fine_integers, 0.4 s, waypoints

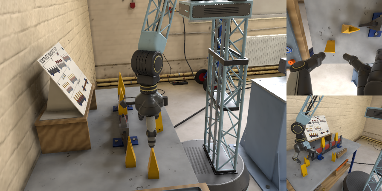R 399 686 169, -1 -1 -100, 2 -100 1, 54, tips 0 -40 175, 30 124 157, 0 38 178, -30 125 157. Camera 425 1503 660, -1 -93 -37, -100 2 -4
39897,68603,16918,31324,308,-131,5441,0,-3993,17547,3034,12430,15724,0,3778,17775,-3034,12486,15672

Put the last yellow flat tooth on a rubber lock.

39397,70365,16396,31409,180,5,5429,0,-3977,17552,3034,12453,15703,0,3751,17772,-3034,12416,15724
